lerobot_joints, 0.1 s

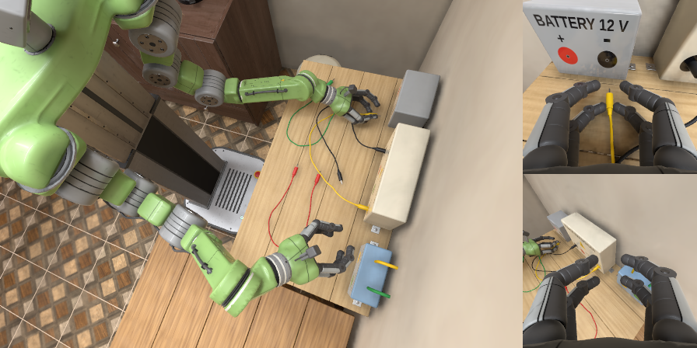R joints 13 6 63 67 84 -119 94, 642 -146 1152, 58 58 -58, 71 -71 0, 31, tips 18 -24 147, 18 24 146, -18 24 146, -18 -24 146. L joints 16 -24 48 71 26 -40 82, 628 318 877, 88 10 -47, 11 -99 0, 27, tips 18 21 146, 18 -21 146, -18 -12 145, -18 12 145. Torso joints 712. Base. Camera 629 -198 1847, -28 20 -94, 92 34 -20
{"right_j1.pos": 12.8, "right_j2.pos": 5.7, "right_j3.pos": 63.2, "right_j4.pos": 67.0, "right_j5.pos": 84.3, "right_j6.pos": -118.6, "right_j7.pos": 93.7, "right_grip.pos": 25, "right_thumb_x.pos": 18.4, "right_thumb_y.pos": -23.6, "right_thumb_z.pos": 146.6, "right_index_x.pos": 18.4, "right_index_y.pos": 23.9, "right_index_z.pos": 146.3, "right_middle_x.pos": -18.4, "right_middle_y.pos": 23.9, "right_middle_z.pos": 146.2, "right_ring_x.pos": -18.4, "right_ring_y.pos": -23.9, "right_ring_z.pos": 146.3, "left_j1.pos": 16.4, "left_j2.pos": -24.0, "left_j3.pos": 47.7, "left_j4.pos": 71.2, "left_j5.pos": 26.1, "left_j6.pos": -39.6, "left_j7.pos": 82.2, "left_grip.pos": 21, "left_thumb_x.pos": 18.4, "left_thumb_y.pos": 21.1, "left_thumb_z.pos": 146.3, "left_index_x.pos": 18.4, "left_index_y.pos": -21.4, "left_index_z.pos": 146.5, "left_middle_x.pos": -18.4, "left_middle_y.pos": -11.7, "left_middle_z.pos": 144.6, "left_ring_x.pos": -18.4, "left_ring_y.pos": 12.1, "left_ring_z.pos": 145.0, "t1.pos": 711.9, "forward.pos": 0.0, "left.pos": 0.0, "turn_left.pos": 0.0}

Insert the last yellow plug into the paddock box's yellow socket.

{"right_j1.pos": 12.8, "right_j2.pos": 5.7, "right_j3.pos": 63.2, "right_j4.pos": 67.0, "right_j5.pos": 84.3, "right_j6.pos": -118.6, "right_j7.pos": 93.7, "right_grip.pos": 25, "right_thumb_x.pos": 18.4, "right_thumb_y.pos": -24.2, "right_thumb_z.pos": 146.8, "right_index_x.pos": 18.4, "right_index_y.pos": 24.2, "right_index_z.pos": 146.3, "right_middle_x.pos": -18.4, "right_middle_y.pos": 24.2, "right_middle_z.pos": 146.3, "right_ring_x.pos": -18.4, "right_ring_y.pos": -24.3, "right_ring_z.pos": 146.3, "left_j1.pos": 15.5, "left_j2.pos": -25.1, "left_j3.pos": 49.4, "left_j4.pos": 72.3, "left_j5.pos": 24.6, "left_j6.pos": -41.2, "left_j7.pos": 84.9, "left_grip.pos": 21, "left_thumb_x.pos": 18.4, "left_thumb_y.pos": 21.2, "left_thumb_z.pos": 146.3, "left_index_x.pos": 18.4, "left_index_y.pos": -21.5, "left_index_z.pos": 146.4, "left_middle_x.pos": -18.4, "left_middle_y.pos": 0.2, "left_middle_z.pos": 139.1, "left_ring_x.pos": -19.4, "left_ring_y.pos": 0.1, "left_ring_z.pos": 140.0, "t1.pos": 711.9, "forward.pos": -0.2, "left.pos": 0.0, "turn_left.pos": 0.0}
